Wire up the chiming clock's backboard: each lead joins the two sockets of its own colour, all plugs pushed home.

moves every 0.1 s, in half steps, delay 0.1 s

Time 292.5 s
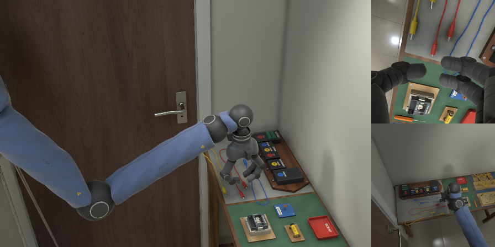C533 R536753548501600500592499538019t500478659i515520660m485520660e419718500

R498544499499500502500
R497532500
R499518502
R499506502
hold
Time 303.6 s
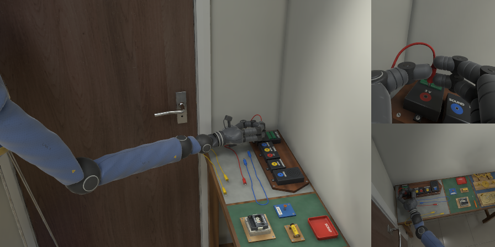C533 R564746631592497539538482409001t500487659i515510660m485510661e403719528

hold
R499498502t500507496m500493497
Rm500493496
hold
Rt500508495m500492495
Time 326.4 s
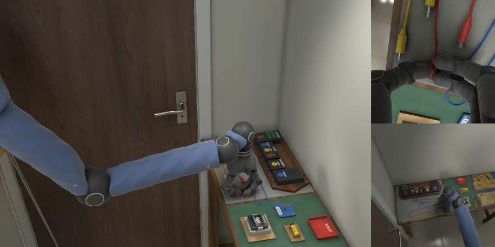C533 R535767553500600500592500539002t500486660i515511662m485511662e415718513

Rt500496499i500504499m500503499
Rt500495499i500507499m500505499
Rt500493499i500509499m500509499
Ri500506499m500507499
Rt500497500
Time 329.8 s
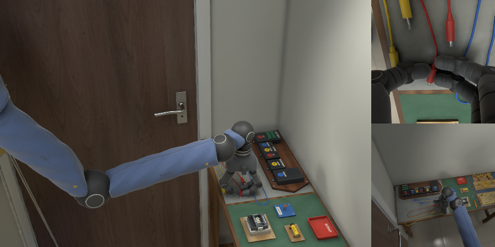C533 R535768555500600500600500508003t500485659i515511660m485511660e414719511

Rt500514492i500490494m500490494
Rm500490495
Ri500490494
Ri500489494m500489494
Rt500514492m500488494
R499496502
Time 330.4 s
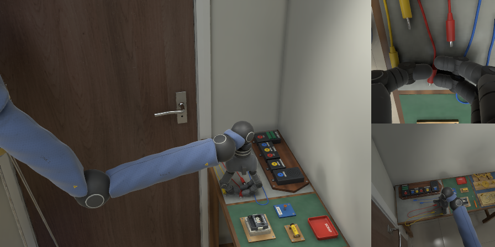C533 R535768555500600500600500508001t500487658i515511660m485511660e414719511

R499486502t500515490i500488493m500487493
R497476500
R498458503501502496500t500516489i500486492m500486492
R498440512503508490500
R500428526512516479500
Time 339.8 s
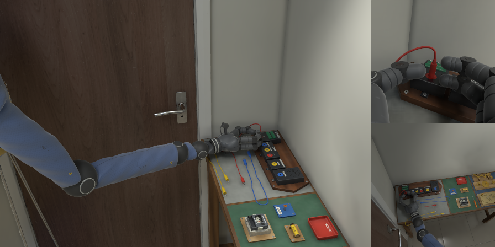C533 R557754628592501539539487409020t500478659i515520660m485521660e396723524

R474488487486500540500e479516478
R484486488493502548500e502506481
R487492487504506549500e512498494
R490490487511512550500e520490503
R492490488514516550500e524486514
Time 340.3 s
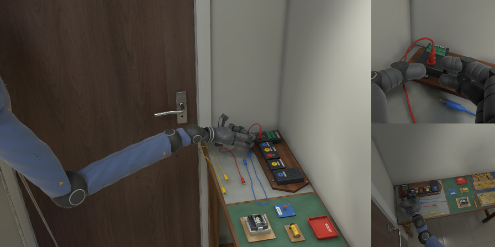C533 R551753624585538536540499408020t500477659i515520660m485521660e394725520

R493492487514518547500e530484516
R491492485514520547500e529480528
R492492484512524546500e528476538
R494492485512526546500e538472533
R495492483511528544500e542470534
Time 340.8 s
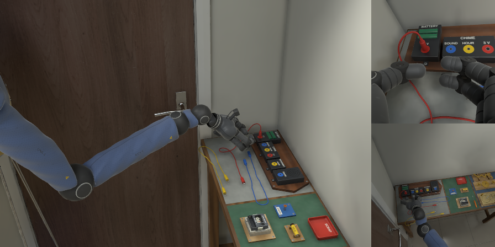C533 R549752620568567529516526405020t500477659i515520660m485521660e401721526

R496492479509532543500e541464545
R495494481509534543500e542460546
R494496482506534541500
R495496481506536538500
R495496478504538537500
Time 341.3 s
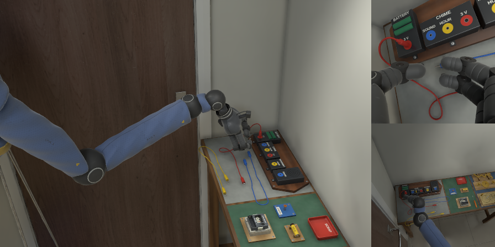C533 R547752614545587520475533409020t500477659i515520660m485521660e411712536

R496498476501540537500
R497500475500542536500
R497502472497542533500
R495504471495542532500
R495504471494544531500
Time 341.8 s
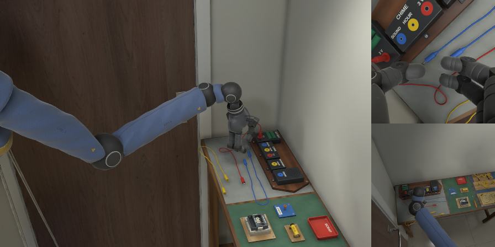C533 R546753607520598509434520428020t500477659i515520660m485521660e427700539

R495506471493546528500
R495510468493548522500
R493516467495548516500
R494520472497542510500
R492522478498534503500
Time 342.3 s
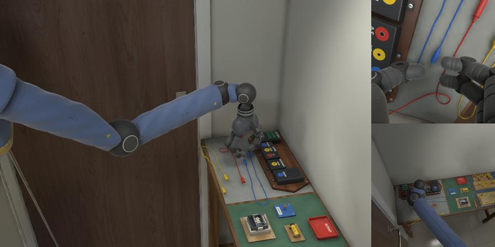C533 R544757598501600501407501464020t500477659i515520660m485521660e437690540

R493520487498518499500
R495520493498506499500
R497512498
hold
hold
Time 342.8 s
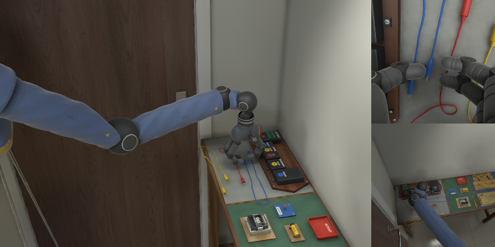C533 R543763596500600500403500475020t500477659i515520660m485521660e436691541

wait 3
R498494499
hold
hold
R496496499
hold
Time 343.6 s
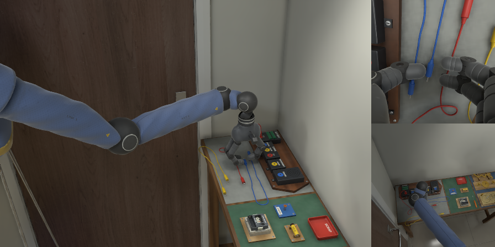C533 R543763596500600500403500475020t500477659i515520660m485521660e436691541

hold
R499500502501500498500
R500504503501500496500
R499506504501498493500
R498508503501498493500
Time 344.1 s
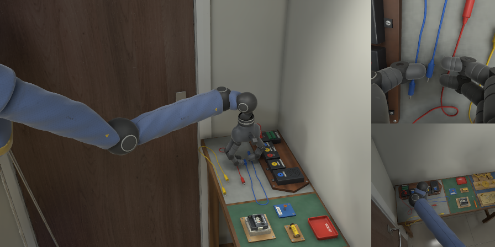C533 R544764596502600501403502475020t500477659i515520660m485521660e434692542

R498508503502500494500
R500504503502500494500
R499506502
R497508500
R496506499498500503500
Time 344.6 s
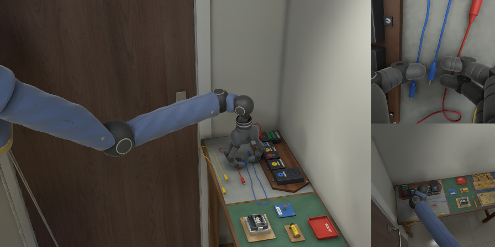C533 R544767596506600502404507475020t500477659i515520660m485521660e431694543

R494500498498500509500
R491496498498500509500
R487496497498500506500
R485496496
R490496497499500502500
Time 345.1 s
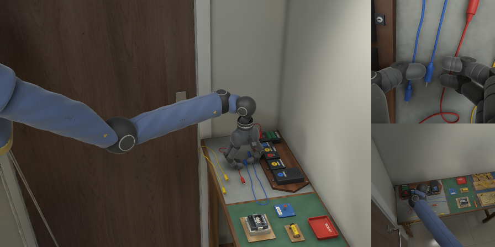C533 R542768596501600500403501474020t500477659i515520660m485521660e433692543

hold
R502496501
R505498504
R503500502
R497502500
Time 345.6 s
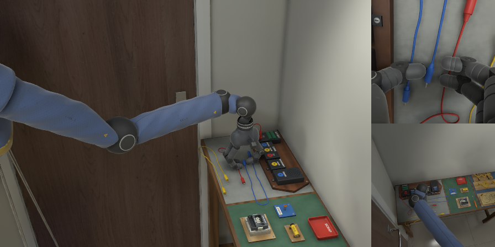C533 R543768596500600500403500474020t500477659i515520660m485521660e434691544

R496502499
R497496500t500501500
hold
Rm500500501
hold
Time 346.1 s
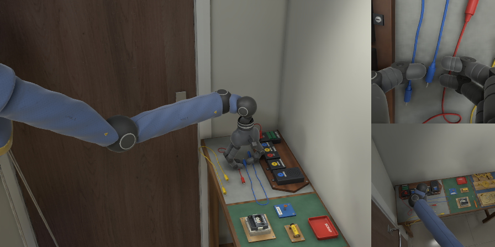C533 R543768596500600500403500474020t500478659i515520660m485521660e434690544

hold
hold
Rt500502500i500498500m500497500
Rt500505500i500495500m500495500
Rm500495500
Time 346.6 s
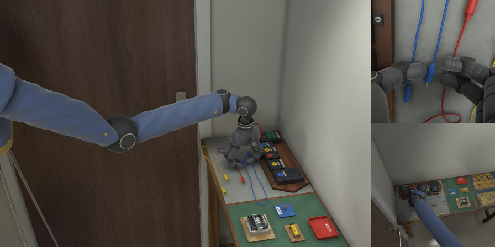C533 R543768596500600500403500474016t500480659i515518660m485519660e434691544

Rt500504500i500495500m500495500
Rt500503500i500495500m500495500
Rt500503500i500495500m500495500
Rt500504500i500495500m500495500
Rt500499500i500499500m500495500
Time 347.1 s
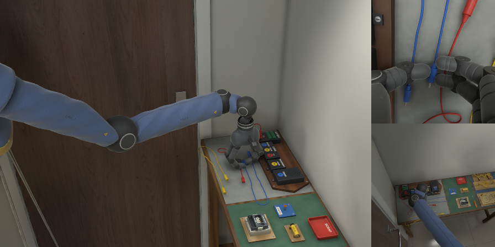C533 R543768596500600500403500474004t500485659i515512660m485513660e434691544

Rt500502498i500498499m500498499
R498500499t500503497i500497498m500497498
Rt500504498
Ri500497499
hold
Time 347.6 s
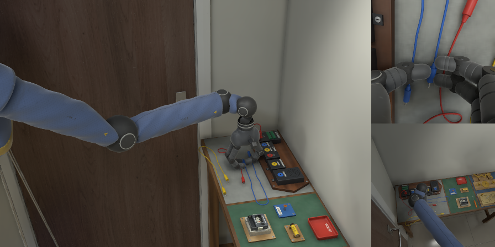C533 R543768596500600500403500474003t500485658i515511660m485511660e434690544

hold
Ri500498499m500498499
Rt500499500i500502500m500502500
Rt500495500i500507500m500507500
R496498499t500493501i500509501m500509501
Rt500494501i500509501m500509501
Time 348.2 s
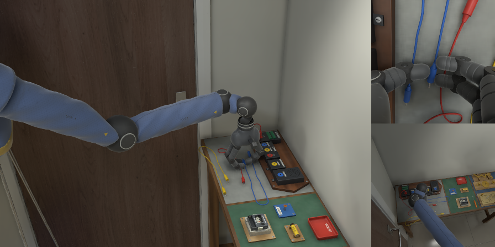C533 R543768596500600500403500474012t500481658i515516660m485516659e434691544

Rt500496500m500507501
Ri500505500m500505501
hold
hold
Ri500501500
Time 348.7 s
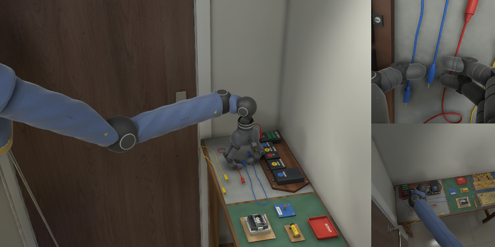C533 R543768596500600500403500474022t500478658i515523660m485522660e434691544

hold
Ri500499500
Rt500501500
R497498500m500501501
R497500500i500499501
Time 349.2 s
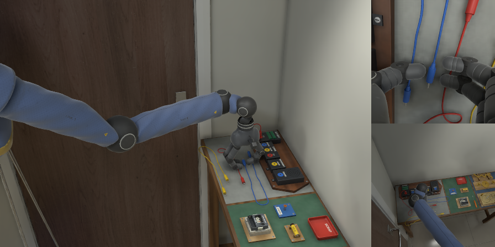C533 R543768596500600500403500474021t500478658i515522660m485522660e434691544

R497502500i500498501m500501502
R497496500t500499500i500500501m500502501
Rt500502499i500498499m500498500
R497498500t500505498i500496498m500496498
Rt500507497i500495497m500494497
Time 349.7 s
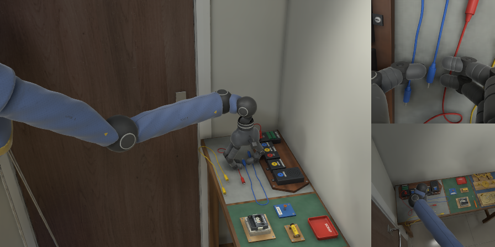C533 R543768596500600500403500474018t500480658i515520659m485521660e434690544

Rm500495498
Ri500497499m500496499
Rt500494503i500503503m500504503
Ri500504502
Ri500504502m500506503
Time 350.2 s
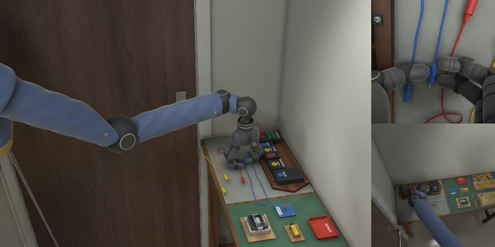C533 R543768596500600500403500474016t500480658i515518659m485518659e434691544

R497498500m500505502
Ri500502501
hold
hold
hold
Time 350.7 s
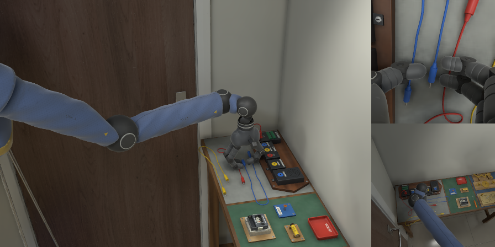C533 R543768596500600500403500474020t500478659i515521660m485521660e434690544

hold
R494498498
R492498497
hold
hold
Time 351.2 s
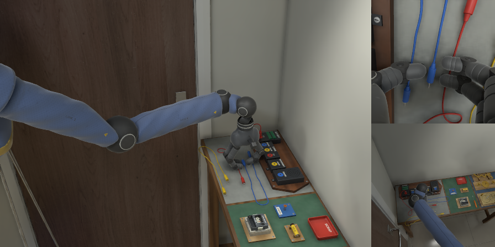C533 R542768596500600500403500474020t500478659i515521660m485521660e434691544

hold
Rt500506500i500495500m500496500
R496500499m500495500
Ri500495500m500495500
Rt500503500i500495500m500495500
Rt500503500i500495500m500495500
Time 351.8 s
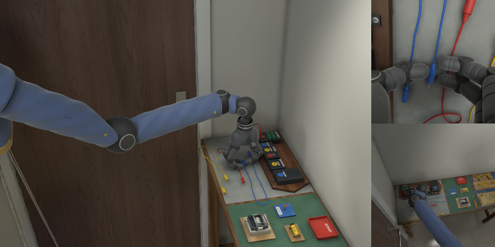C533 R542768596500600500403500474011t500484659i515516660m485517660e434691544

Ri500495500m500495500
Rt500503500i500495500m500495500
Rt500499500i500495500m500495500
Rt500500499i500499500m500499500
Rt500508495i500493496m500493496
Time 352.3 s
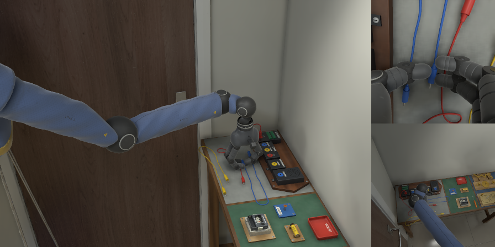C533 R542768596500600500403500474004t500485659i515511661m485513660e434691544

Rt500516490i500488492m500488493
Rt500521486i500483489m500484490
Rt500518488i500484490m500484491
Rt500518488
Ri500484490m500483491
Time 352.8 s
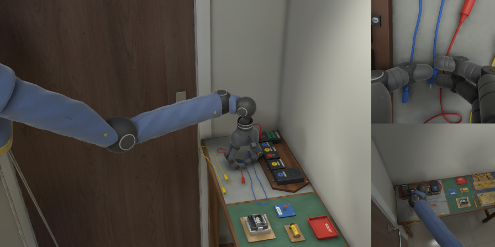C533 R542768596500600500403500474001t500488658i515510659m485512659e434691544

Rt500518487
hold
R497494500
R497484500
R497468500500496500500
R499448502500490500500
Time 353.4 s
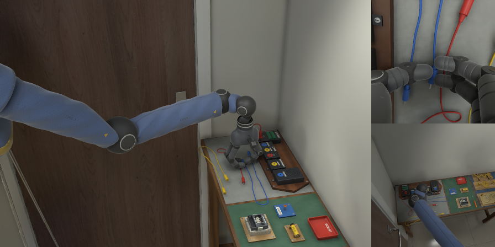C533 R542765596500600500404500473000t500488658i515510659m485512659e435691542

R499436504500476500500
R505434507500460500500
R507442508501452496500
R507452511503450490500
R504462514507452482500
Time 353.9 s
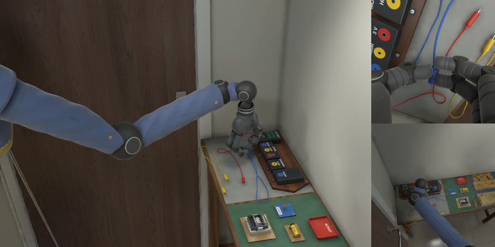C533 R544750598504600501420504441000t500488658i515510659m485512659e438693534

R506468512506454477500
R504474511505456471500
R506478512505458468500
R506482512503460467500
R506484512500462464500
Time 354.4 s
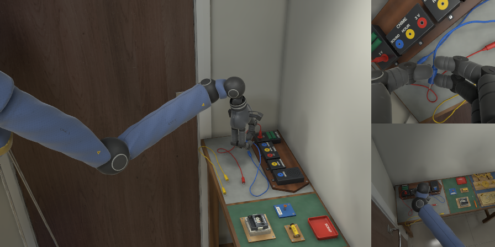C533 R547744601527595512455524414000t500488658i515510659m485512659e424705532

R504488514499462463500e432544499
R507490513497464462500
R507490513497466459500
R506492515495466458500
R507494513492468455500
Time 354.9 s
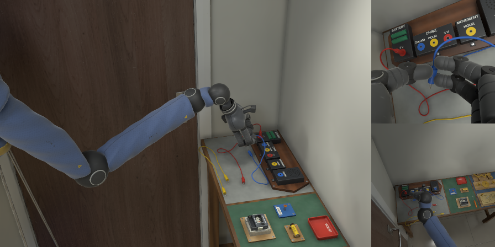C533 R551741605553582523496529404000t500488658i515510659m485512659e406717530

R509496515491470454500
R510498513491474454500
R510500513492476453500e470528451
R509502515490476451500e482526442
R510502516490480451500e492520443
